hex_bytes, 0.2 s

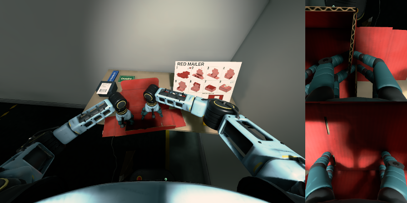R -5 604 359, 0 100 1, -99 0 -14, 112, tips 18 -66 131, 19 66 131, -19 66 131, -19 -66 131. L -165 604 296, 1 100 -4, -99 0 -14, 0, tips 18 -1 126, 19 -14 128, -19 -7 126, -19 7 126. Base. Head 0 52. Camera 618, 0 79 62, 100 0 0

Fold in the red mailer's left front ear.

8057FF7FD8008008001858008008008008008008008008008008008008028018157FB7B97FEFFD8077EA7EF8007EF8148007D781D80083B81D800800800800800
